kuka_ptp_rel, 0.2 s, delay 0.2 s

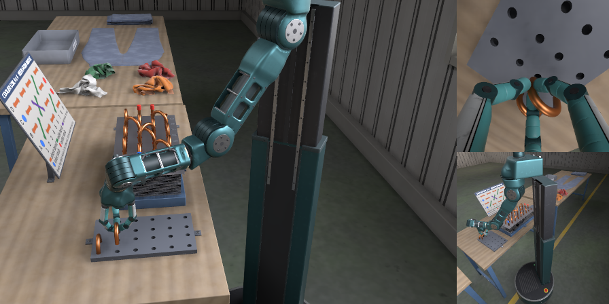R joints 34 31 59 -45 -97 -79, 405 -336 62, -4 -11 -99, 73 68 -10, 7, tips 0 -12 151, 9 5 152, -11 6 152. Torso joints 821. Base. Camera 1291 360 869, -82 -34 -46, -40 92 3

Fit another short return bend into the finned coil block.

PTP_REL {A1 3.89, A2 -2.95, A3 11.31, A4 -1.06, A5 -2.93, A6 -8.94}
GRIP(0.0)
